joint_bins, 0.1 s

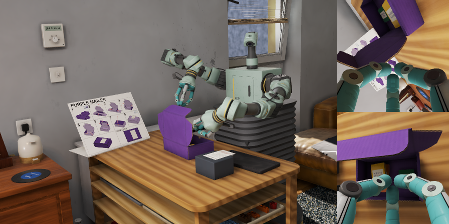R joints 120 28 -99 121 -126 87 22, 507 -46 983, 57 17 -80, -49 -71 -50, 5, tips 0 -11 147, 9 5 147, -10 5 146. L joints 81 34 -58 36 -99 124 52, 623 232 916, -6 -87 -50, 4 50 -87, 6, tips 0 11 147, 9 -6 146, -9 -5 146. Torso joints 206. Base. Camera 1606 1416 1312, -56 -81 -20, -81 58 -6

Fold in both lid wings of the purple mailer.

116 146 137 122 150 117 114 11 128 128 128 128 128 128 128 128 128 128 128 128 128 128 128 128 11 128 128 128 128 128 128 128 128 128 128 128 128 128
